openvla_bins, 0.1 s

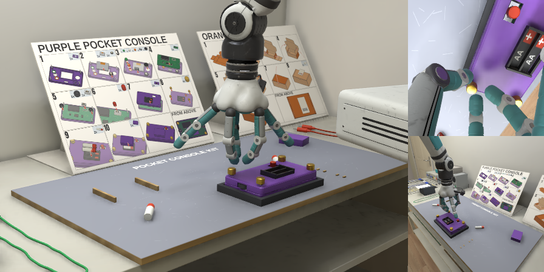R 67 35 1242, -2 97 25, 17 25 -95, 22, tips 0 -19 147, 111 -36 131, 11 15 147, -11 15 147, -112 -36 130. Base. Camera 424, 2 -97 -25

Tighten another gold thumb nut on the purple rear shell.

125 129 126 129 92 119 36 128 128 128 128 128 128 128 128 128 128 128 128 128 128 128 128 128 128
